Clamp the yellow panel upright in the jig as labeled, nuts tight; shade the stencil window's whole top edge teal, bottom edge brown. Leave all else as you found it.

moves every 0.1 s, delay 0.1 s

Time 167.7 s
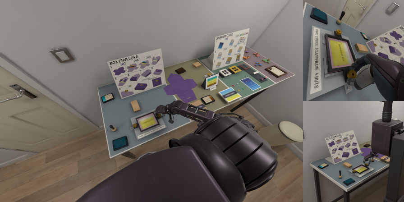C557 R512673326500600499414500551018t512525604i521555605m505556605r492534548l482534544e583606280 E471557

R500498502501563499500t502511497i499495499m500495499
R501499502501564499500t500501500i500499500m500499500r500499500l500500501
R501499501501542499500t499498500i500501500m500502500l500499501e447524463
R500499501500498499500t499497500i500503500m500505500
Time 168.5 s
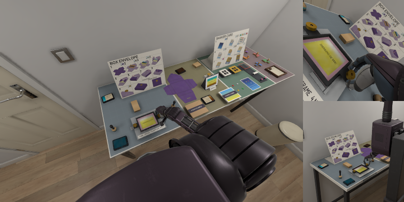C557 R512673326500600501434500576028t512520604i521560605m505561605r492533548l482534544e574619262 E471557

R499500499499442500500t501503501i499496500m501496500r499500508l501499506e519446577
R502500501499446500500i499495500m501496500
R503499501499447500500i499495500m501496500
R501499500499443500500t500504500i499496500m500496500
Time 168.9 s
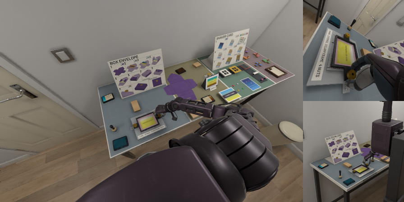C557 R513673326501600500400501510023t513521604i520557605m505558605r491533555l482533549e584600290 E471557

R500499499499445501500t501507498i499496499m500497499r500501500
R499499498499479501500t502518494i498489497m499491496r500500498l500500498
R500499498500523501500t503529487i498483494m499485493
R501499498500551500500t504532484i498482493m499484493r500500497
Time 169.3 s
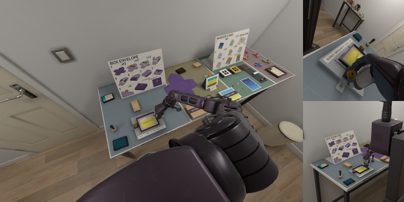C557 R513673326501600500407501464019t513525604i520557605m505556604r491534555l482533549e577600298 E472557

R499498498500557501500t504531486i498482494l501500498e522503467
R497498498500557501500t505530485i497481493m500483493r500500498e511525448
R497498499501558501500t506529486i496482494m501484494r500500498l501500498
R498498500501560500500t506527488i496487495m501488495r500500498l500500498e477552422
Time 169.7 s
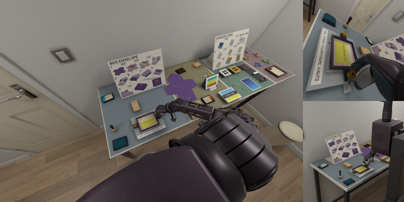C557 R512673326500600499407501537016t510526604i522554605m504555604r492533552l483533547e583602286 E471557

R499498501501562500500t506521492i497490497m501490496
R500498501501563500500t503511497i499495498m500495498
R501498501501562499500t499500500i501499500m499500500r500500501l500500501
R500498501501534499500t498498500i501501500m499502500e458519471
